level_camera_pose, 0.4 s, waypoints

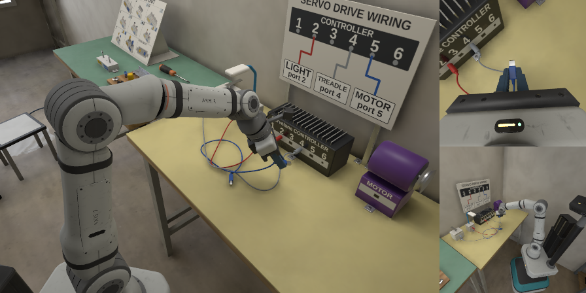R 164 587 652, 52 85 3, 5 0 -100, 14. Base. Camera 681, -1 63 78, 100 1 0
R541647413552585503505500400014 B500500500

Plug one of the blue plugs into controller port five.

R554649422552581527546500411000
